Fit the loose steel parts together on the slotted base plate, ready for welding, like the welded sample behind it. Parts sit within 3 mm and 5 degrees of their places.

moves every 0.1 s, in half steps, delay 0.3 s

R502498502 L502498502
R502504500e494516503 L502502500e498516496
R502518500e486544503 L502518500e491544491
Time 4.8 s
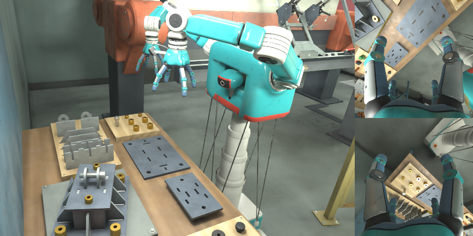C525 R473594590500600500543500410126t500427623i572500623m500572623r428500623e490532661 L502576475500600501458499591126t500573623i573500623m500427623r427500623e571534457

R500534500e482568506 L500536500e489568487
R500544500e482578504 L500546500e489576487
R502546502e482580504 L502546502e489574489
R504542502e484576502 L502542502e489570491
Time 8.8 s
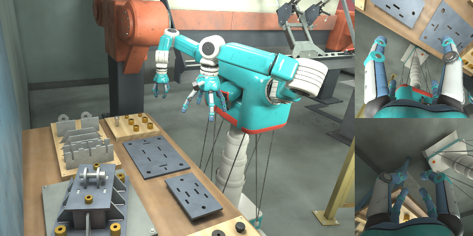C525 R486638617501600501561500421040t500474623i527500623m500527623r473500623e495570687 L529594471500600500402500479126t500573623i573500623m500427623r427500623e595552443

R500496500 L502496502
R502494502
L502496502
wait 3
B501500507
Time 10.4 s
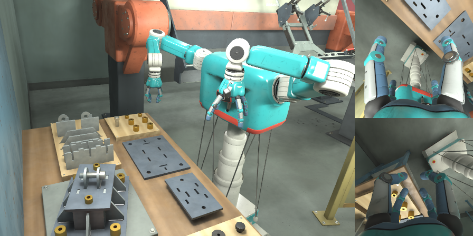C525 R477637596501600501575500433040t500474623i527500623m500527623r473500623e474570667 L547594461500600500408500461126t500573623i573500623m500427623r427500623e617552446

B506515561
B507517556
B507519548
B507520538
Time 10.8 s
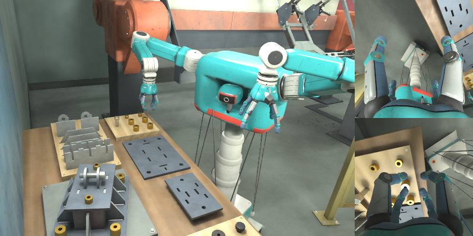C525 R473637567501600501589500454040t500474623i527500623m500527623r473500623e454570639 L574594454500600500420500439126t500573623i573500623m500427623r427500623e643552455

R500498502 B506522528
B505523513
R500498504 L498496502
hold
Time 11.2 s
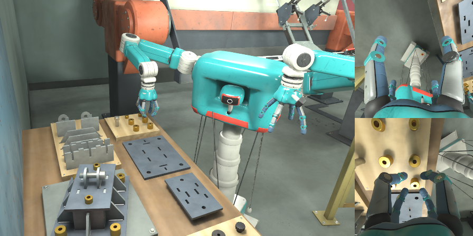C525 R473637549500600501595500468040t500474623i527500623m500527623r473500623e443570615 L590593452500600500431500428126t500573623i573500623m500427623r427500623e660552465

hold
hold
R517500492500502500500 B500500500
R531504487498504500500
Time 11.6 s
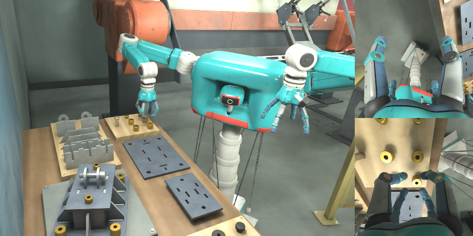C525 R473637548500600501595500469040t500474623i527500623m500527623r473500623e441570612 L591593452500600500431500427126t500573623i573500623m500427623r427500623e661552466

R525506491
R508510495
R500512498 L500498500
R500510500
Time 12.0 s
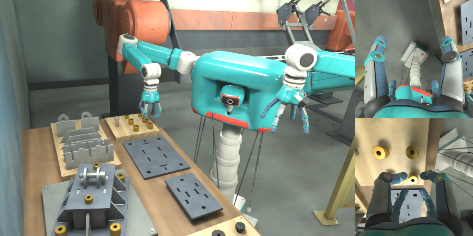C525 R477638547500600500595500467040t500474623i527500623m500527623r473500623e441571609 L591593452500600500431500427126t500573623i573500623m500427623r427500623e661552466

R502506502
hold
hold
R500498500
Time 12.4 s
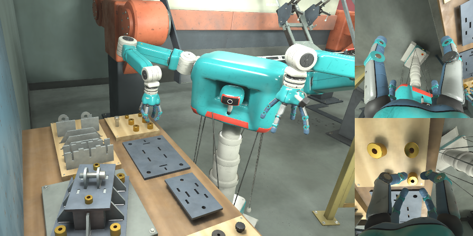C525 R477641546500600500594500467040t500474623i527500623m500527623r473500623e441572607 L591593452500600500431500427126t500573623i573500623m500427623r427500623e661552466

hold
hold
R501498494500498500500
R503500488
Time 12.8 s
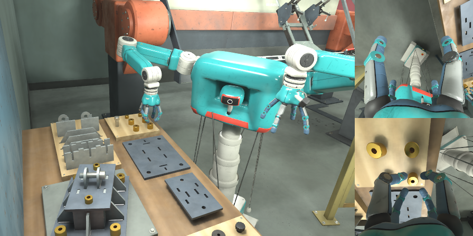C525 R477641546500600500594500467040t500474623i527500623m500527623r473500623e440573607 L591593452500600500431500427126t500573623i573500623m500427623r427500623e661552466

R501508490500498500500
R500518498
R500524502
R500524502
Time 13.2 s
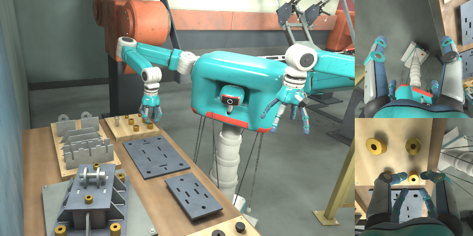C525 R478642544500600500595500468040t500474623i527500623m500527623r473500623e440573605 L591593452500600500431500427126t500573623i573500623m500427623r427500623e661552466

R500520500
R502514502
hold
R500500502
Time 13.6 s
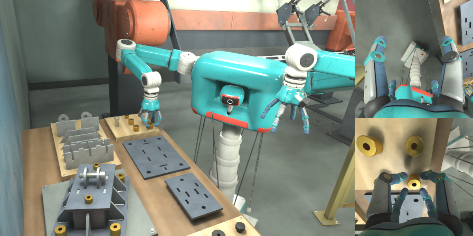C525 R477648544500600500595500468040t500474623i527500623m500527623r473500623e440576604 L591593452500600500431500427126t500573623i573500623m500427623r427500623e661552466

hold
hold
Rt500504500i496500500m500496500r504500500
Ri495500500m500495500r505500500 L500498502
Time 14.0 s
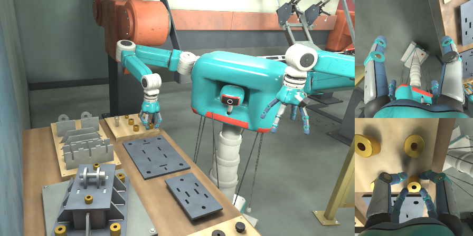C525 R477649544500600500595500469040t500474623i527500623m500527623r473500623e440577603 L591593452500600500431500427126t500573623i573500623m500427623r427500623e661552466

Rt500504500i495500500m500495500r505500500
Rt500504500i495500500m500495500r505500500
Rt500504500i495500500m500495500r505500500
Rt500504500i495500500m500495500r505500500
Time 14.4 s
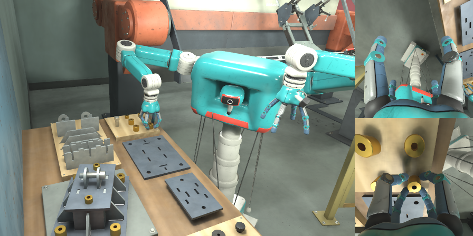C525 R477649543500600500595500469033t500477623i523500623m500523623r476500623e440577603 L591593452500600500431500427126t500573623i573500623m500427623r427500623e661552466

Rt500504500i499500500m500494500r505500500
Rt500504498i493500497m500493497r506500497
Rt500512493i480500489m500480489r519500489
Rt500517490i473500484m500474483r525500484
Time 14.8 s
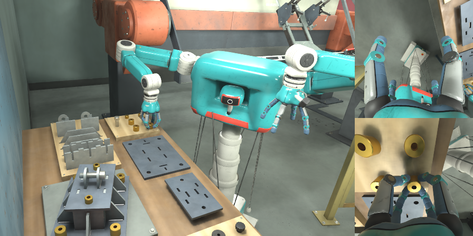C525 R477649544500600500595500469026t500481623i520500624m500520624r481500624e440577603 L591593452500600500431500427126t500573623i573500623m500427623r427500623e661552466

R500494502t500516491i474500485m500475485r523500486
R502484502m500476486
R502472496r522500487
R501466474
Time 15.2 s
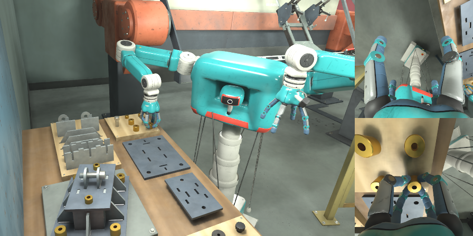C525 R477649544501600500595500469022t500482622i519500623m500518623r483500622e440577603 L591594452500600500431500427126t500573623i573500623m500427623r427500623e661552466

R503468447t500517491i473500484m500475485r524500486
R506478419t500519489i470500481m500472482r527500483e506498423
R506486401500500502500t500521488i468500478m500469479r529500481e511508406
R508492395t500522486i466500476m501468477r530500479e518514402
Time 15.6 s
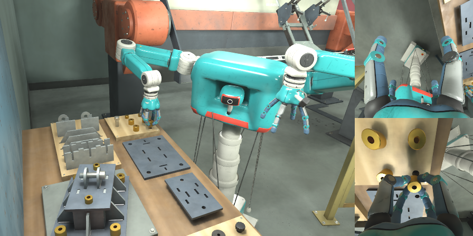C525 R478644540500600500595500468022t500482622i519500623m500518623r483500622e440576602 L591593452500600500431500427126t500573623i573500623m500427623r427500623e661552466

R508496395e523510409
R506494395t500521487m501468477e528512415
R506492395e536512414
R506496397498500502500
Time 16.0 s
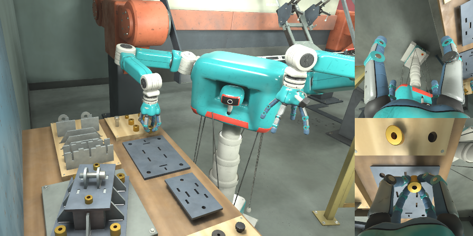C525 R479642518500600501595500468021t500483622i519500623m500518623r484500622e442577582 L591594452500600500431500427126t500573623i573500623m500427623r427500623e661552466

R508496395
R508492395
R506492395
R504496399496500500500
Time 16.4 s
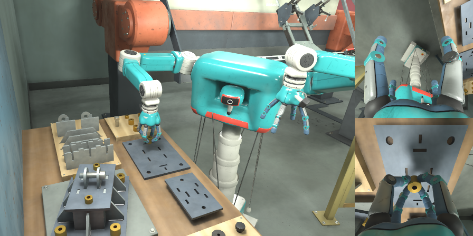C525 R481642494500600501595500468021t500483622i519500623m500518623r484500622e451580563 L591594452500600500431500427126t500573623i573500623m500427623r427500623e661552466

R505498405
R504504421 L500496502
R504510439498500502500
R501514466m501468477r530500480
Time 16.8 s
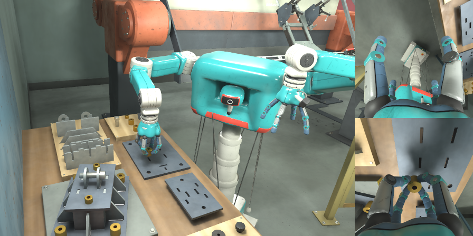C525 R482642471501600501595499468021t500483622i519500623m500518623r484500622e466582544 L591594452500600500431500427126t500573623i573500623m500427623r427500623e661552466

R499512488m501468477
R498508500m501468477
Rm502468477
Rm502468477
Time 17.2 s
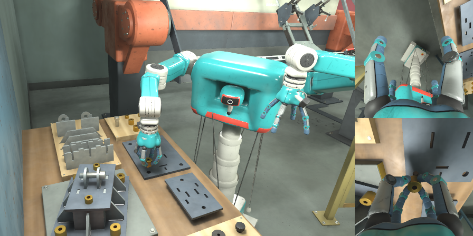C525 R483645460500600501595500468021t500483622i519500623m500518623r484500622e482586533 L591593452500600500431500427126t500573623i573500623m500427623r427500623e661552466

Rm502468477
Rm502468477
Rm502468477
Rm502468476
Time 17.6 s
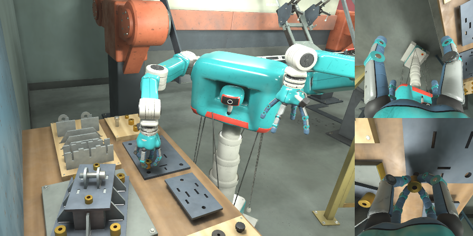C525 R483646460500600500595500468021t500483622i519500623m500518623r484500622e483587533 L591593452500600500431500427126t500573623i573500623m500427623r427500623e661552466

R504500502502500498500m502468476
R506502503504500496500m502468476
R507504505503500494500m502468477
R505506506m502468477
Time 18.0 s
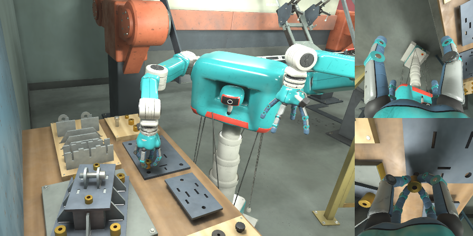C525 R483646460500600500595500468021t500483622i519500623m500517623r484500622e483587533 L591593452500600500431500427126t500573623i573500623m500427623r427500623e661552466

R502508504m502468477r529500480
R500506502m502468477
R500506500m502468477
R500508500m502468477
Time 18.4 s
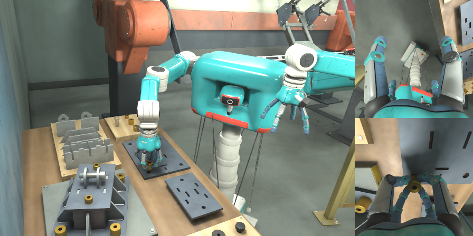C525 R484648461504600502595497468021t500483622i519500623m500517623r484500622e484588532 L591593452500600500431500427126t500573623i573500623m500427623r427500623e661552466

R502508502m503468477
R500506502m503468477
R500506502m503468477
R500508502m503468477
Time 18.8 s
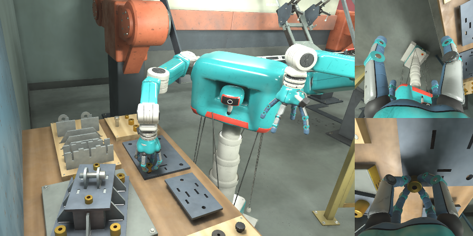C525 R484650461504600502595497468021t500483622i519500623m500517623r484500622e485590532 L591593452500600500431500427126t500573623i573500623m500427623r427500623e661552466

R500506502m503468477
R500502500m503468477
Rm503468477r529500481
Rm503468477
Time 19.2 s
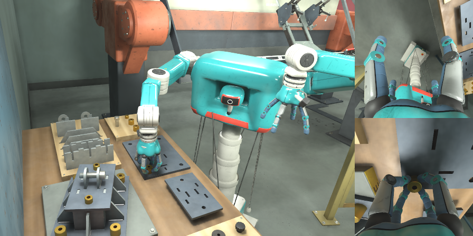C525 R484653461504600502595497468021t500483622i519500623m500518623r484500622e485591532 L591593452500600500431500427126t500573623i573500623m500427623r427500623e661552466

Rm503468477
Rt501521488m503468477
R500496502t501521488m503468477
Rt501521487i466500475m503468476
Rt501521487m503468476
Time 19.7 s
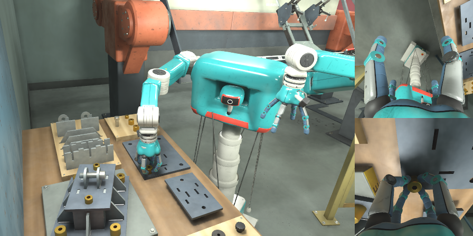C525 R484653461504600502595497468021t500483622i519500623m500518623r484500622e485591532 L591593452500600500431500427126t500573623i573500623m500427623r427500623e661552466

Rt501521487m503468476
R500498500t501517491i471500482m502473483r524500486
Rt500507497i488500495m501489495r510500496
Rt500499500i501500500m500501500r499500500
Rt500498500i502500500m500502500r498500500
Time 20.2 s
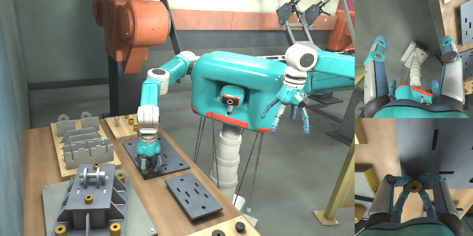C525 R484653461504600502595497468021t500483622i519500623m500517623r484500622e485591532 L591593452500600500431500427126t500573623i573500623m500427623r427500623e661552466

Rt500497500i502500500m500502500r497500500
Rt500496500i503500500m500503500r496500500
Rt500494500i505500499m500507499r493500500
Ri505500500m500506500
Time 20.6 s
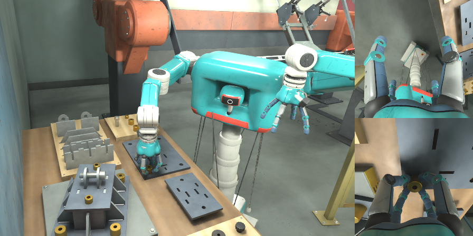C525 R484653461504600502595497468026t500481622i521500623m500520623r482500623e485591532 L591593452500600500431500427126t500573623i573500623m500427623r427500623e661552466

Rt500497501i503500500m500504500
Rt500498501r497500501
R502494502
R502482502
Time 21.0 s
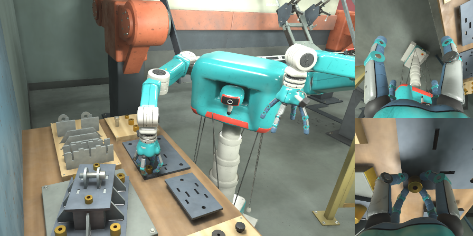C525 R484653461504600502595497468038t500475622i526500623m500526623r476500623e485591532 L591593452500600500431500427126t500573623i573500623m500427623r427500623e661552466

R500466504
R497450510
R492442521
R482444542
R472454567
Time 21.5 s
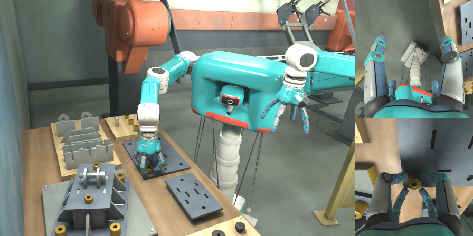C525 R484650461504600502595497468039t500474623i526500623m500526623r473500623e484589532 L591593452500600500431500427126t500573623i573500623m500427623r427500623e661552466

R464468582
R463482588500500500500
R463490588
R463492588
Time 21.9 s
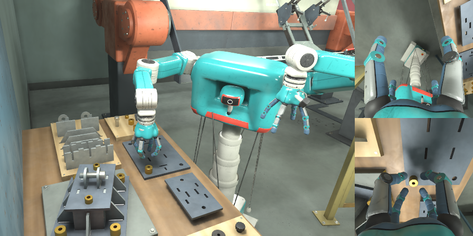C525 R480639469503600502595498468039t500474623i526500623m500526623r473500623e470582541 L591593452500600500431500427126t500573623i573500623m500427623r427500623e661552466

R463494588
R463492588500500502500
R461492588
R460492586
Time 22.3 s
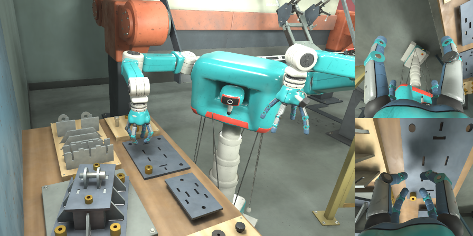C525 R471636488502600501595498468039t500474623i526500623m500526623r473500623e453579559 L591593452500600500431500427126t500573623i573500623m500427623r427500623e661552466

R462494586
R464498584
R471508569
R479516548500498500500
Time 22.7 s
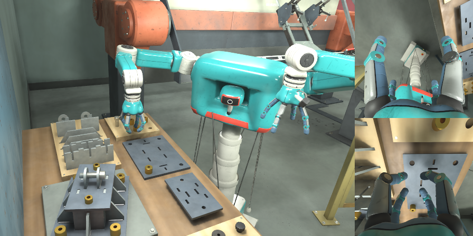C525 R462635507501600500595499468039t500474623i526500623m500526623r473500623e444576578 L591593452500600500431500427126t500573623i573500623m500427623r427500623e661552466

R488516523
R497510506500500502500
R502504502
R502500502
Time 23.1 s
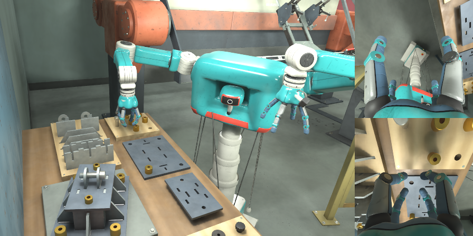C525 R455636522501600500595499469039t500474623i526500623m500526623r473500623e440576593 L591593452500600500431500427126t500573623i573500623m500427623r427500623e661552466

hold
hold
hold
B492500500
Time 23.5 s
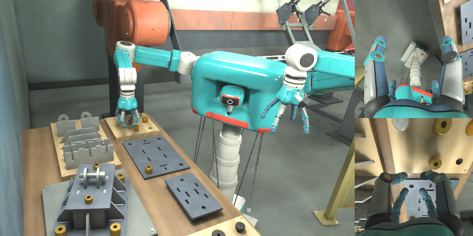C525 R454638523500600500595500469039t500474623i526500623m500526623r473500623e440576594 L591593452500600500431500427126t500573623i573500623m500427623r427500623e661552466

B478500500
B468500500
B467500501
B475500501
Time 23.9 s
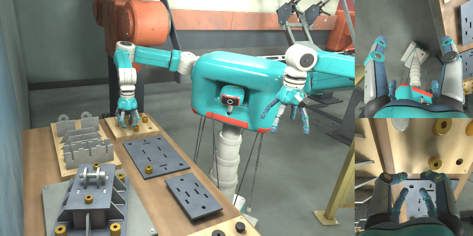C525 R455639524500600501595500469039t500474623i526500623m500526623r473500623e441576595 L591594452500600501431501427126t500573623i573500623m500427623r427500623e662552467

hold
hold
hold
hold
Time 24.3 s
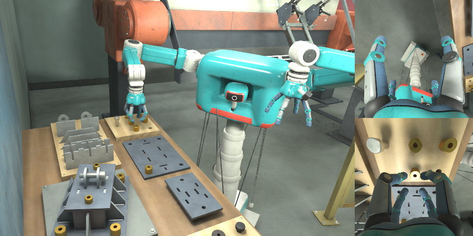C525 R462638536500600500595500469039t500474623i526500623m500526623r473500623e448576606 L598593465500600500431500427126t500573623i573500623m500427623r427500623e669552478

hold
hold
R500506498 B500500500
R502512498
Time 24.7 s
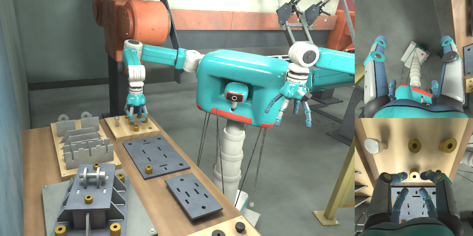C525 R462638536500600500595500469039t500474623i526500623m500526623r473500623e448576607 L598593465500600500431500427126t500573623i573500623m500427623r427500623e669552479

R502512500
R500510500
R500508502
hold
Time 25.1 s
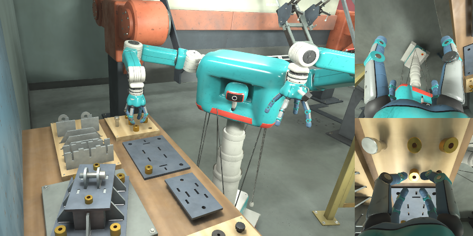C525 R462640536500600500595500469039t500474623i526500623m500526623r473500623e448577607 L598593465500600500431500427126t500573623i573500623m500427623r427500623e669552479

R500498502
hold
hold
hold
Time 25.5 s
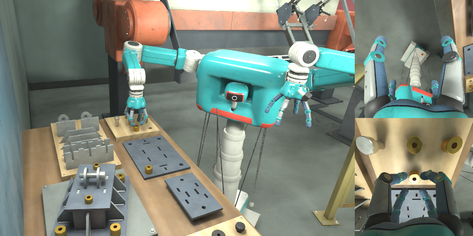C525 R462642536500600500595500469039t500474623i526500623m500526623r473500623e448578606 L598593465500600500431500427126t500573623i573500623m500427623r427500623e669552479

R502506502
R502516504
R502524504
R500524502
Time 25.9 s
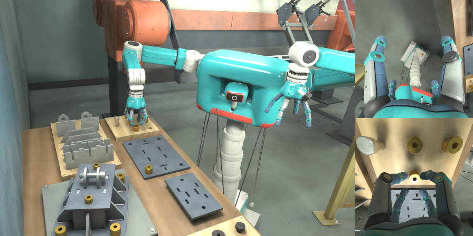C525 R462642535500600500595500469039t500474623i526500623m500526623r473500623e448578606 L598593465500600500431500427126t500573623i573500623m500427623r427500623e669552479

R500518502
R502512502498500498500
R502506500
R500500500500500500500
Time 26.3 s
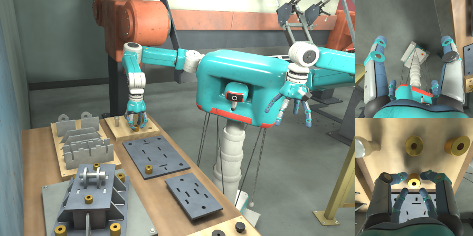C525 R462647536500600500595500469039t500474623i526500623m500526623r473500623e448580606 L598593465500600500431500427126t500573623i573500623m500427623r427500623e669552479

hold
hold
Rt500505500i495500500m500496500r506500500
hold
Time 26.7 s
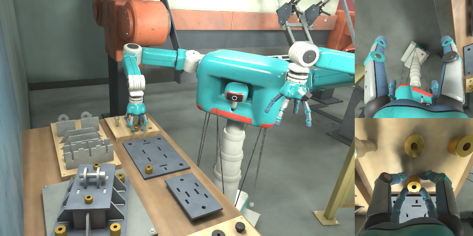C525 R462649536501600500595499469039t500474623i526500623m500526623r473500623e448581606 L598593465500600500431500427126t500573623i573500623m500427623r427500623e669552479

Rt500505500i495500500m500496500r506500500
Rt500505500i495500500m500495500r506500500
Rt500505500i495500500r506500500
Rt500505500i495500500m500495500r506500500
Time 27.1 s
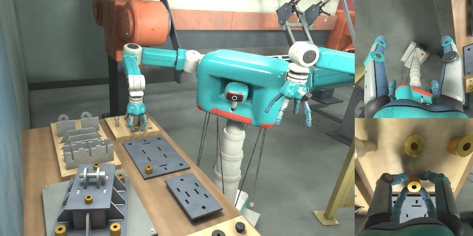C525 R462649536501600500595499469034t500477623i523500623m500524623r477500624e448581606 L598593465500600500431500427126t500573623i573500623m500427623r427500623e669552479

Rt500500499i500500499m500495500r501500499
Rt500506497i492500496m500493497r509500496
Rt500515492i478500488m500481489r522500487
Rt500523486i468500479m500471480r532500478
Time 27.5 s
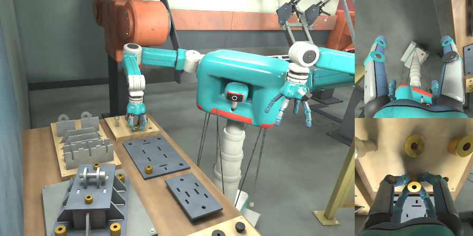C525 R462649536501600500595499469026t500481624i520500624m500520623r481500624e448581606 L598593465500600500431500427126t500573623i573500623m500427623r427500623e669552479

R500490502t500524485i466500477m500469478r534500476
R502478502r533500477
R501468492r532500477
R497466472t500522486m500469478
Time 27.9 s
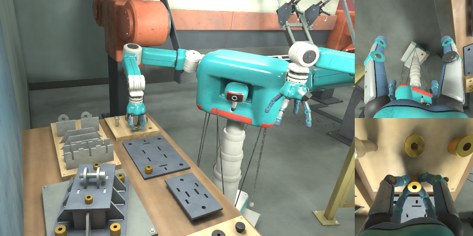C525 R462649536501600500595499469022t500483623i519500623m500518622r484500623e448581606 L598593465500600500431500427126t500573623i573500623m500427623r427500623e669552479

R495472448
R493482430
R492490422
R492498420
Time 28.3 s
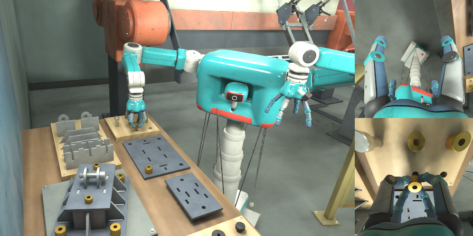C525 R462644533501600500595499469021t500484622i519500623m500518622r484500623e448580604 L598593465500600500431500427126t500573623i573500623m500427623r427500623e669552479

R495506430
R497512448500500502500
R497514470
R499512490
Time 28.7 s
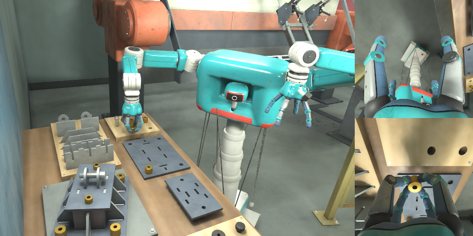C525 R460643516501600500595499469021t500484622i519500623m500518622r484500623e452582588 L598593465500600500431500427126t500573623i573500623m500427623r427500623e669552479

R500508500
R500502502
hold
hold
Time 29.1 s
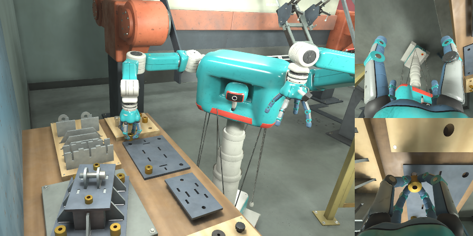C525 R460646508501600501595499469021t500484622i519500623m500518622r484500623e455585581 L598593465500600500431500427126t500573623i573500623m500427623r427500623e669552479

hold
R500500502t500522487i466500477m501468478r532500478
R500504502502500498500m501468478
R498506502504500498500m501468478
R500508500m501468478
